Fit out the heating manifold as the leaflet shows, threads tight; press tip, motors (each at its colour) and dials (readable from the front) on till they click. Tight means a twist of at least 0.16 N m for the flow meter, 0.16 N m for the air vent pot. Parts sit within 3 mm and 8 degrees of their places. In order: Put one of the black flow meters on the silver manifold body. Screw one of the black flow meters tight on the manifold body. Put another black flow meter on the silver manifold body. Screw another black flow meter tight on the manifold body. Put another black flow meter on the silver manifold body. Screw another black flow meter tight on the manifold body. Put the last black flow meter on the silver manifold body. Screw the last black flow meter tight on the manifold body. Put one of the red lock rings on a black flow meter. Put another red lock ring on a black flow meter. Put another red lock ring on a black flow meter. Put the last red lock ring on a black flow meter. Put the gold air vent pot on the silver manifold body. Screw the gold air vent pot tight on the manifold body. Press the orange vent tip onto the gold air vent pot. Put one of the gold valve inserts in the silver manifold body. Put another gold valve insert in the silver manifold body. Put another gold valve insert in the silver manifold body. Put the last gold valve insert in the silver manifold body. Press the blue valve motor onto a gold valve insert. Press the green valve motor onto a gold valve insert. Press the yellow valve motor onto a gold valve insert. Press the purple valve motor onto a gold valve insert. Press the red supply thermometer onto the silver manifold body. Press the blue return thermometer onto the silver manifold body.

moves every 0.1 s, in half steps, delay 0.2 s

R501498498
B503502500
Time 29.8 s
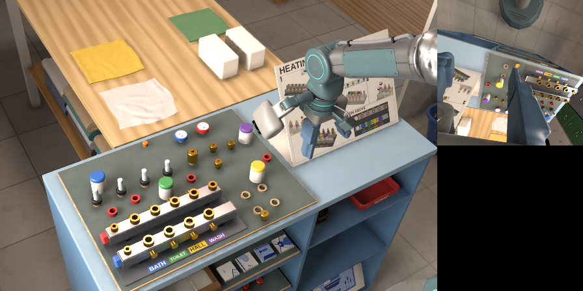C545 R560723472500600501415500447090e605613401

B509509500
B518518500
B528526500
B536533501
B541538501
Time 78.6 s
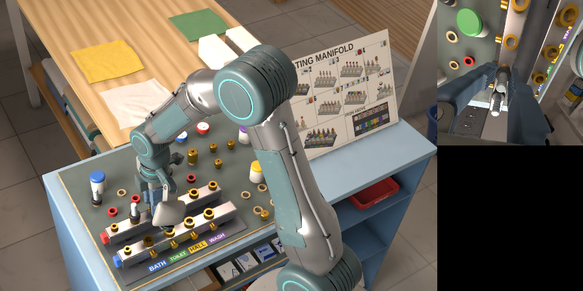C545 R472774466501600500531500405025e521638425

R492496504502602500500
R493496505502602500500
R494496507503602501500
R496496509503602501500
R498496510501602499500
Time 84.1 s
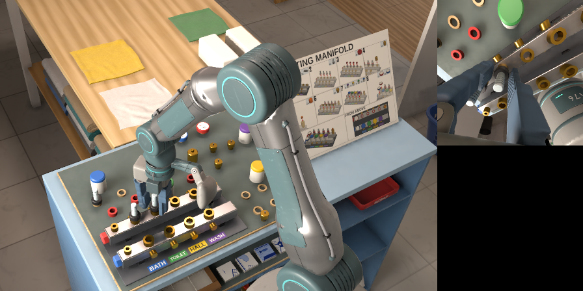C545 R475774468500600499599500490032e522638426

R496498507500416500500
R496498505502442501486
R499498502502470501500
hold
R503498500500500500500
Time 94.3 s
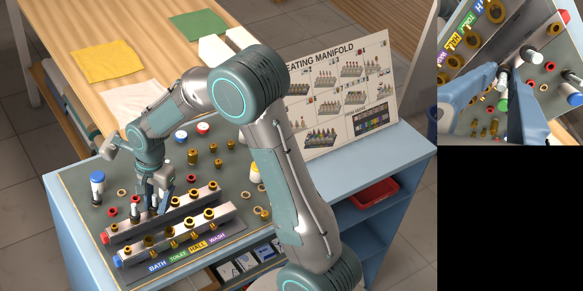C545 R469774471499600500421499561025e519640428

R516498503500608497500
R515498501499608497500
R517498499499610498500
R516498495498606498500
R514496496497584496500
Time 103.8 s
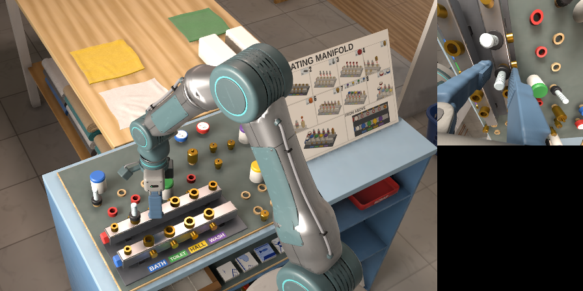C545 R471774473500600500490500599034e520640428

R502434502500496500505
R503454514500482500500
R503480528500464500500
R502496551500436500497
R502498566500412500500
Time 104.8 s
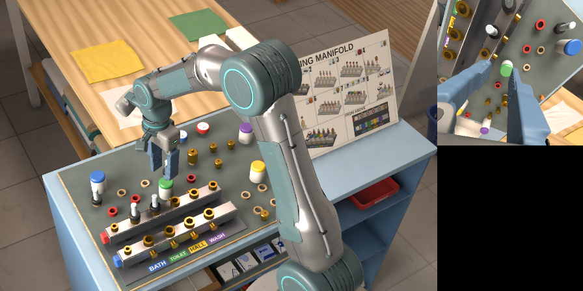C545 R472760494500600499412500548036e523643436

R502540557502424502500
R503546534502452500500
R503542514502476500500
R502526502
hold
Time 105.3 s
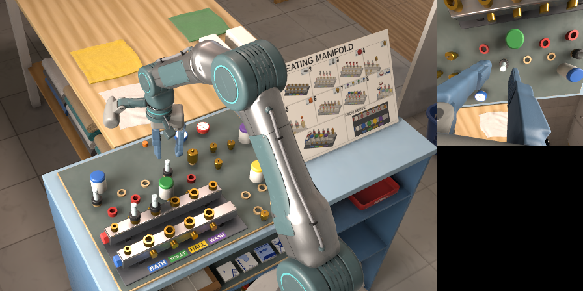C545 R472769509500600499402500482036e519651447

hold
hold
hold
R500506500
R498516500
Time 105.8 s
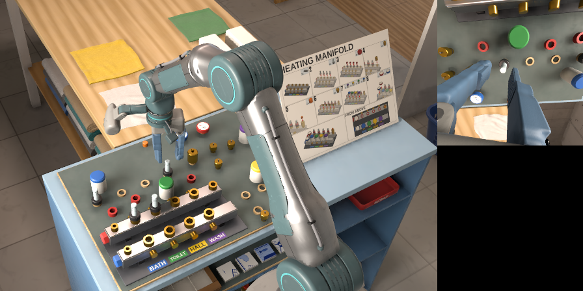C545 R472772510500600500402500480036e518651447

R498532500
R500544498
R502552498
R502550498
R504534499
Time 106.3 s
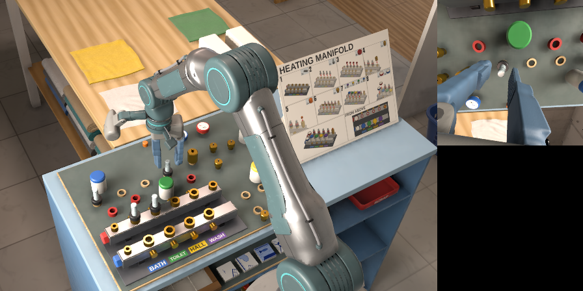C545 R472780510500600500402500480036e515656451

R507518497
R504506499
R502502498
hold
R502498498500500500482
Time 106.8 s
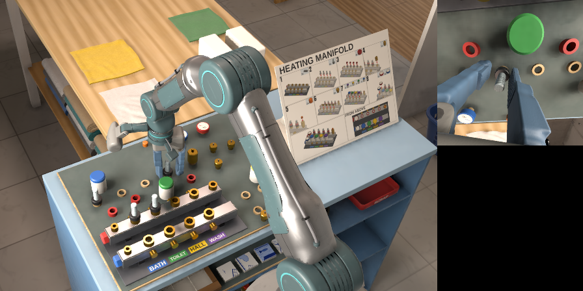C545 R472787510500600500402500480036e514658453

hold
hold
hold
hold
hold
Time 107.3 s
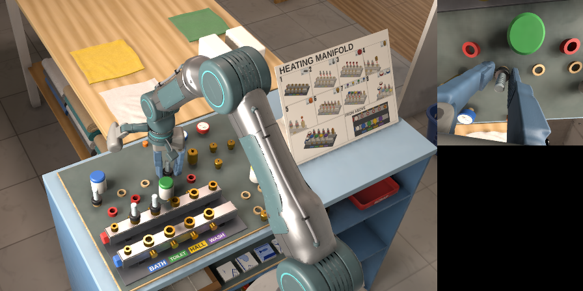C545 R472787510500600500402500480026e514658453

R500498500500500502493
hold
R500498500500500500500
hold
hold
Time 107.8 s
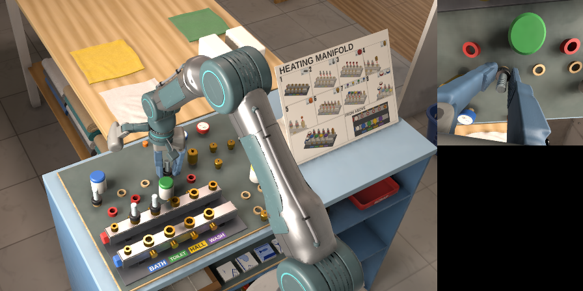C545 R472788510500600500402500480025e514659453

R500476498
R501452496500494500500
R504426489500476502500
R509416477500454500500
R516436465500428500500
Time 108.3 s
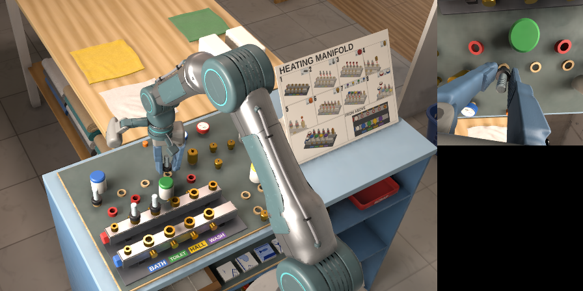C545 R473779509500600500404500472025e517654450

R519468456500408500500
R520490454498398499500
R521496452498394499500
R520498450497394500500
R521496450498396501500
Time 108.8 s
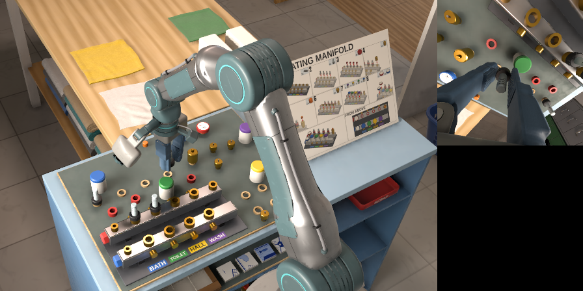C545 R477770498500600500458500409025e522645440

R521498452500396500500
R522498453500394500500
R521498453500394500500
R520498452500394500500
R520498453498398499500
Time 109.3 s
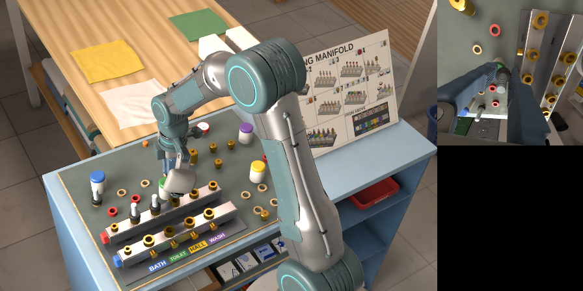C545 R482770485499600500554501416025e526639432

R519498457499408499500
R514498468500430500500
R510500480500456500500
R505500490500480500500
hold
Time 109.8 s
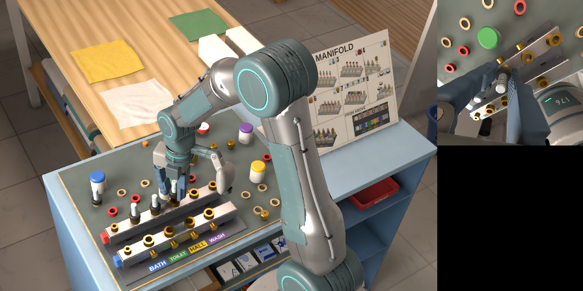C545 R486770476500600500596500471025e529636428

hold
R502498500500500500500
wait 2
R501500498
R504502499
R504506499
R502508500
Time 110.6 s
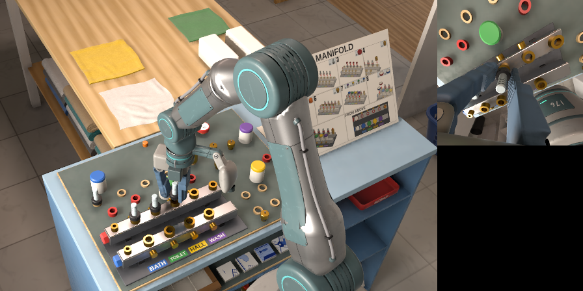C545 R486771476500600500597500477025e529636427

R502508500
R502508500
hold
R501502498
hold
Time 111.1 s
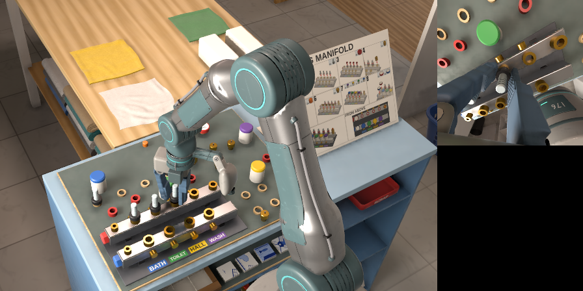C545 R486774476500600500597500477025e528637429

hold
R500500494500546500500
R499498490500592500500
R496498489500608500500
R494498492500610500500
R493498493500610500500
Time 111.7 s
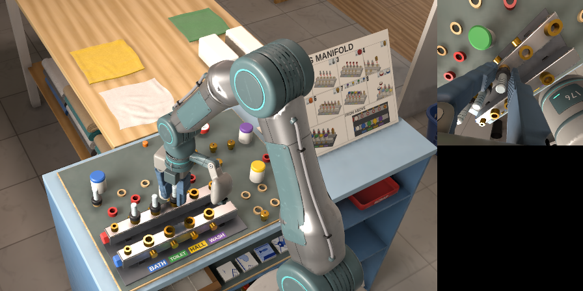C545 R486774474500600500578500437025e527637428

R492498495500610500500
R493498497499610502500
R492498501500608502500
R492498502500608500500
R493498506500610500500
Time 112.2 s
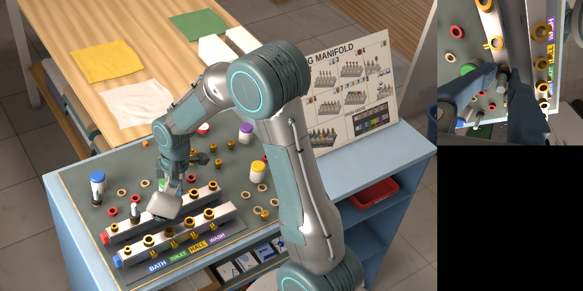C545 R483774473500600500495500400025e526637428

R495498507502610499500
R498498510503610500500
R500498510503610500500
R502498510501610498500
R505498512502610499500
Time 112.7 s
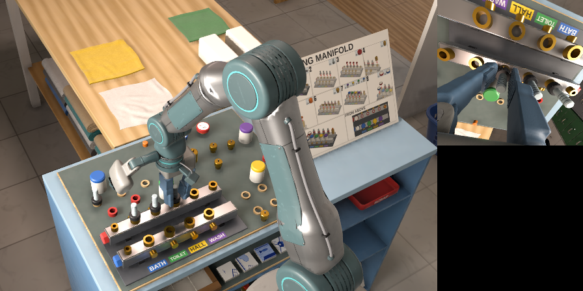C545 R480774475500600499407499463025e525639429

R507498510502608498500
R510498511502608498500
R512498508501610497500
R514498507501610497500
R516498504499610496500
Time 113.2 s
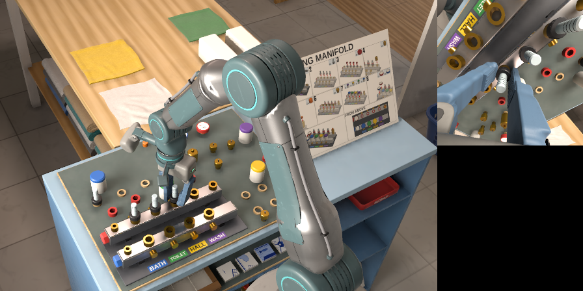C545 R481774478499600500421499562025e525639431

R516498501498608496500
R517498500499608497500
R517498497498610498500
R516498493498606498500
R513498495498584499500
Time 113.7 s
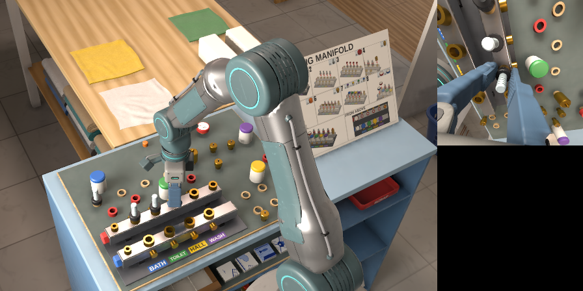C545 R483774479499600501503499600025e526639431

R511498495496558497514
R508498497496530498507
R506498498
hold
R501498499500496500500
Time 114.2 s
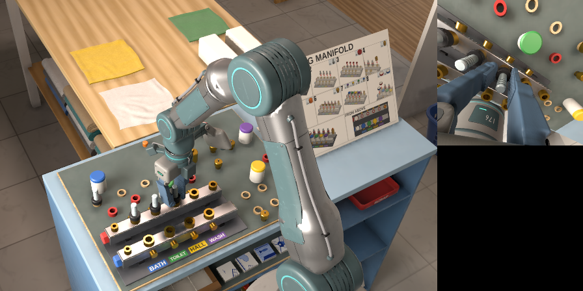C545 R485774479500600500566500575032e527638431

R500498500500484500500
R500498500500470500500
R498498501500464500500
R498498501500464500500
R498498501500464500500
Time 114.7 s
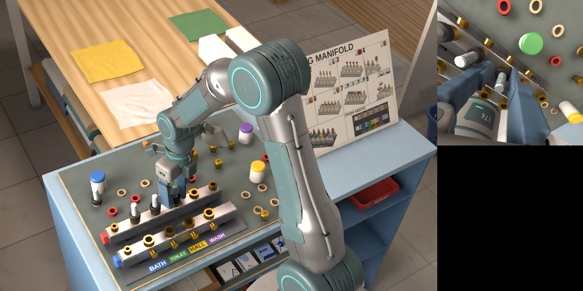C545 R485774479500600500554500584032e526639431

R496498502501458502500
R492496501501434502500
R489496499501406502500
R489498496500394500500
R490498494500392500500
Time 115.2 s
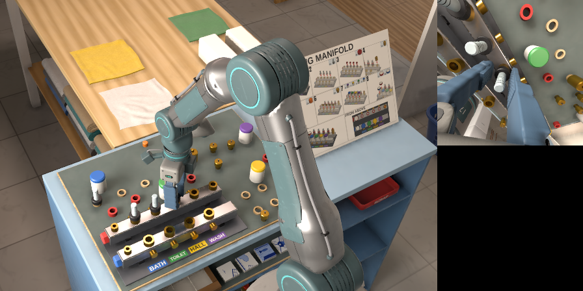C545 R484774480500600500506500600032e526639431

R489498493500390502500
R492498489499390502500
R494498488499392502500
R496498485500392503500
R499498485499392503500
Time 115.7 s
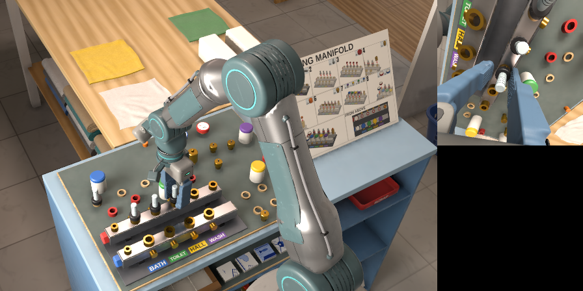C545 R481774478500600500417500556032e524639431

R502496485500392500500
R505496486500392500500
R508498487498392502500
R510498489497392501500
R512498491499392502500
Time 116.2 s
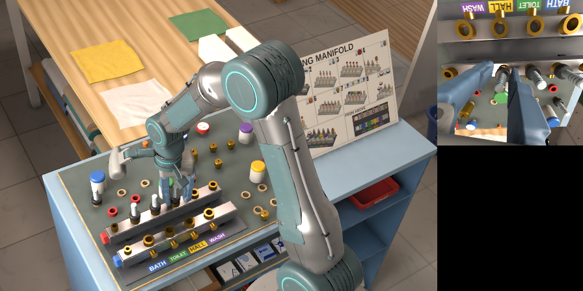C545 R480774475500600500405500468032e524638429

R514498491500390500500
R515498494500390500500
R514498498500392500500
R515498501500392500500
R514498502500392500500
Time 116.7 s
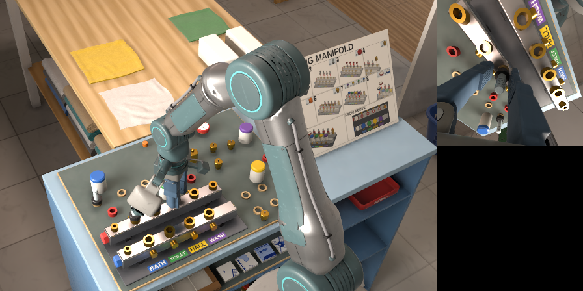C545 R483774473500600500490500400032e526637427

R513498505500392500500
R512496507500392500500
R510496510500392500500
R508498512500390500500
R505498511500390500500
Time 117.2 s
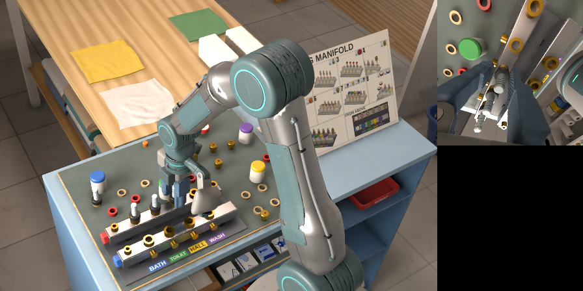C545 R486774474500600500580500440032e528637428

R502498512500392500500
R502498512500396500500
R499498508502416500500
R497498503502442501486
R496498500502470501500
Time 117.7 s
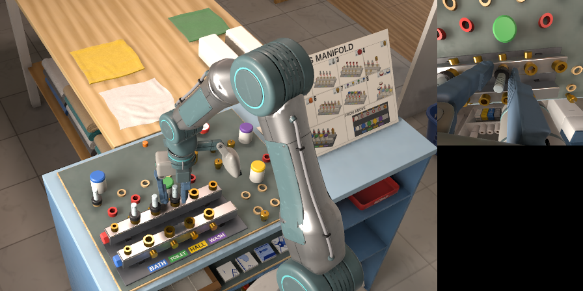C545 R487774477500600499596500528032e527638430

R498498499
R503496499500500500500
hold
hold
R505496496499546502500
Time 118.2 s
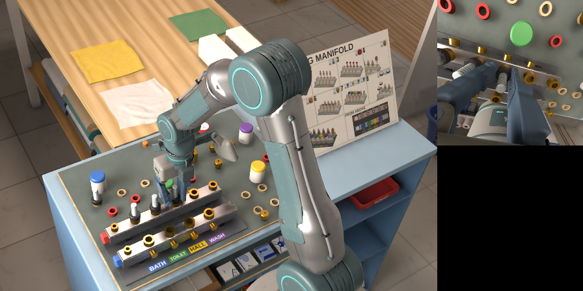C545 R486774478501600500585500553025e527638430

R505496491499592502500
R503496488500610500500
R503496488500610500500
R500496490500610500500
R498496490500612500500
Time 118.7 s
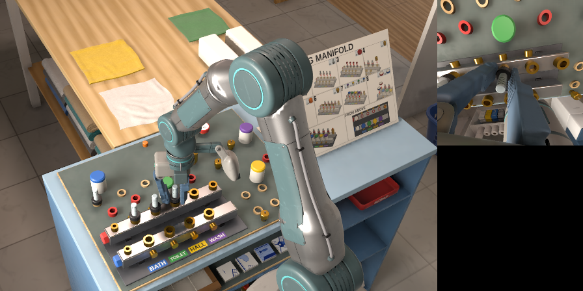C545 R486774476500600500600500492025e527637429

R496496491500612500500
R495496493500610500500
R494496495500610500500
R495496497500610500500
R494496498499610502500
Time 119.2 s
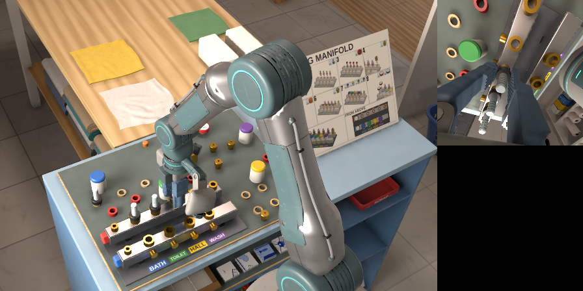C545 R485774473501600500544500410025e526637428

R494496501500612502500
R494496502500612500500
R497496505500610500500
R498496505502610499500
R499496508502612499500
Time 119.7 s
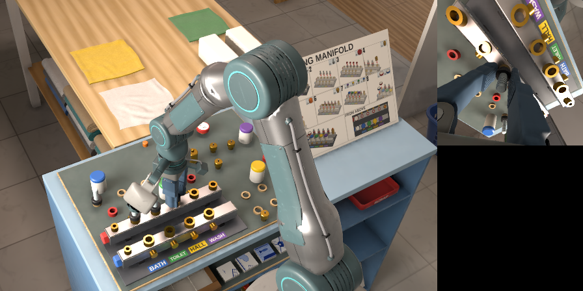C545 R482774473500600499454500411025e525638428

R501496508501612498500
R505496509501610498500
R506496510500610498500
R508496508500610498500
R509496507500610498500
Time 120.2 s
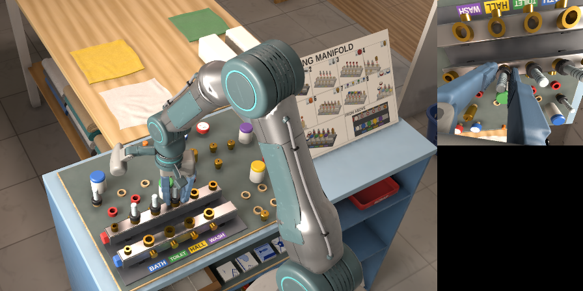C545 R480774476499600500400499505025e524639430

R511496506499610498500
R512496504499610498500
R514498503499610496500
R514498500498610496500
R513496499499606497500
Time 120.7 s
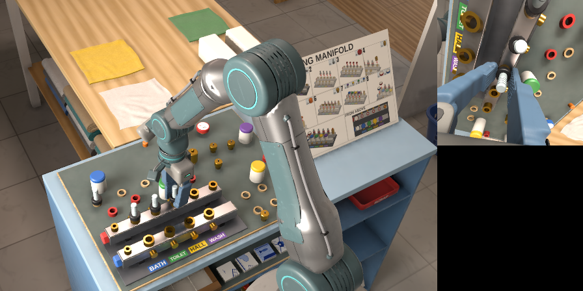C545 R482774479499600500453499588025e525639431

R511496498498580498500
R508496496498552498500
R506496497498538498500
R505496497498536499500
R505496496497536499500
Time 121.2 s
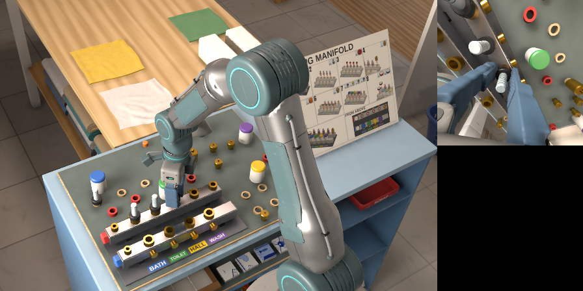C545 R484774479500600501525499597025e526639431

R505496496498534501500
R505496496498528501500
R504496498498520501500
R503496498498516501500
R503496498498516501500
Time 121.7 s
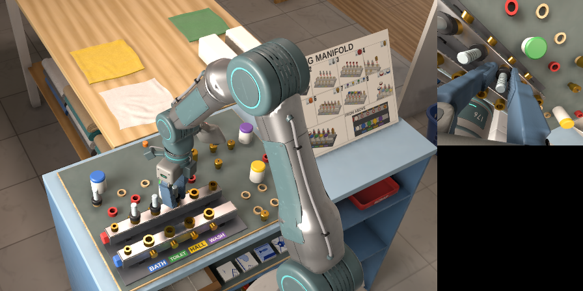C545 R485774479500600500553500585025e526638431

R503496498498518501500
R504496499498516501514
R504496499498510501507
hold
hold
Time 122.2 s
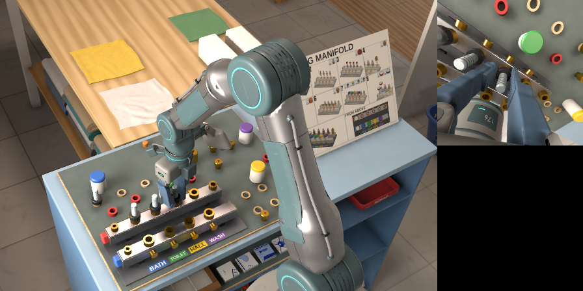C545 R485774479500600500564500576025e527638431

R500498500500492500500
R497498503500454500500
R493498504500412500500
R491498504500394500500
R487498501500392500500
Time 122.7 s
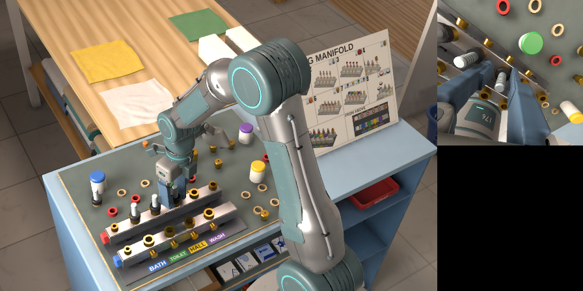C545 R485774479500600500546500589032e526639431

R487498496500390502500
R488498494500390502500
R492498492500392502500
R492498489499392502500
R494498488500392503500
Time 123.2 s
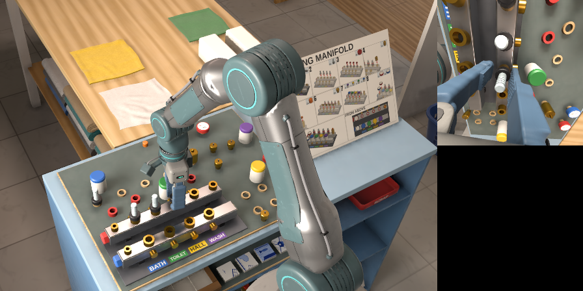C545 R481774479500600500447500585032e524640431

R497496487500392503500
R499496485498392501500
R502498485500392500500
R505498486500390502500
R508498487500390502500
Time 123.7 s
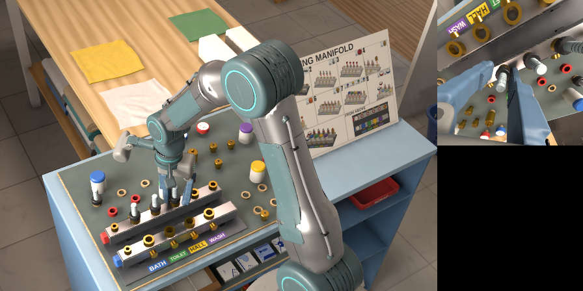C545 R480774476500600500400500498032e524639429

R510498489499392502500
R513498489498392499500
R512496492500392500500
R514498495500392500500
R516498497498392501500
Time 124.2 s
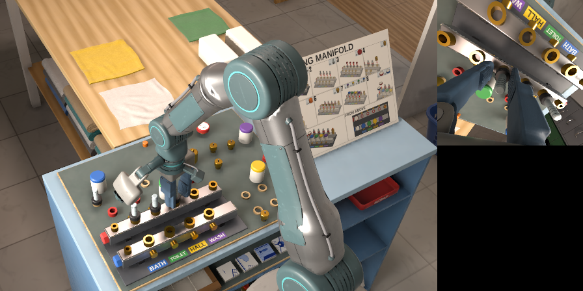C545 R482774473500600500451500413032e525638428

R516498499498392500500
R514498502500392500500
R513498505500390500500
R512498507500390500500
R510498510500392500500
